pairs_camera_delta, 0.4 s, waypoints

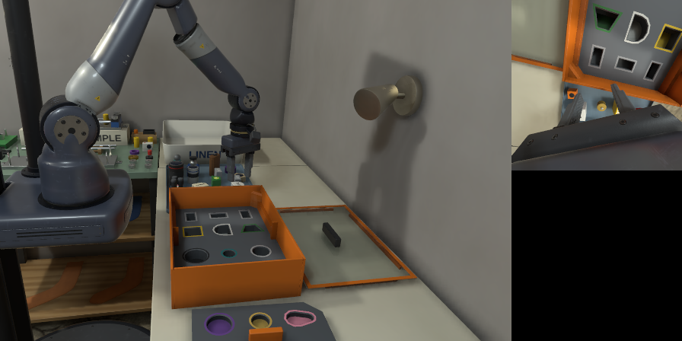R -48 13 1082, -7 94 34, -72 19 -66, 54. Base. Camera 533, 7 -93 -36

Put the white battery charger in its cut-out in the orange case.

position x=-3 y=+7 z=+129 rotation rx=-0.9 ry=+18.1 rz=+6.9 | base forward=+0 left=+0 turn_left=+0.0
